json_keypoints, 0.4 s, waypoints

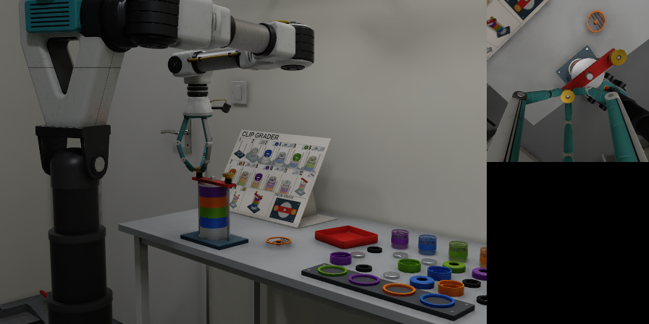R 507 -7 1004, 0 0 -100, -100 -2 0, 24, tips 0 -19 199, 17 9 199, -15 10 200. Base. Camera -1041 -951 1283, 88 45 -14, 46 -89 -1
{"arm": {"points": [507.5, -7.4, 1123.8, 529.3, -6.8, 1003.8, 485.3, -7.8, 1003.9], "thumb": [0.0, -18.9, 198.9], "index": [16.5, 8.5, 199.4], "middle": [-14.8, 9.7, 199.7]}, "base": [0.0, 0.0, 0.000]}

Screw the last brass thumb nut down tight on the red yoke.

{"arm": {"points": [507.0, -7.9, 1123.9, 514.9, -20.1, 1003.9, 498.8, 4.2, 1003.9], "thumb": [0.0, -7.6, 196.4], "index": [1.8, 1.9, 194.5], "middle": [-1.8, -0.3, 194.7]}}
